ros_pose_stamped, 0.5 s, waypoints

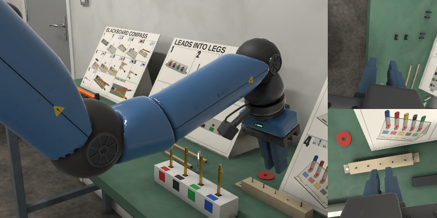R 692 -177 99, 35 2 -94, 8 -100 1, 13. L 408 302 158, 43 7 -90, 90 -2 43, 22. Base. Camera 153 -605 416, 52 80 -30, 84 -54 0
right_pose: {position: {x: 0.6918, y: -0.1775, z: 0.0988}, orientation: {x: -0.983, y: -0.040, z: -0.179, w: 0.001}}
right_gripper: {position: 0.0127}
left_pose: {position: {x: 0.4085, y: 0.3017, z: 0.1579}, orientation: {x: 0.690, y: 0.688, z: 0.184, w: 0.130}}
left_gripper: {position: 0.0218}
base: {forward: 0.0000, left: 0.0000, turn_left: 0.000}

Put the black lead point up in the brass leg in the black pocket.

right_pose: {position: {x: 0.7175, y: -0.2301, z: 0.0621}, orientation: {x: -0.982, y: 0.008, z: -0.189, w: -0.002}}
left_pose: {position: {x: 0.4086, y: 0.3016, z: 0.1578}, orientation: {x: 0.690, y: 0.688, z: 0.184, w: 0.130}}
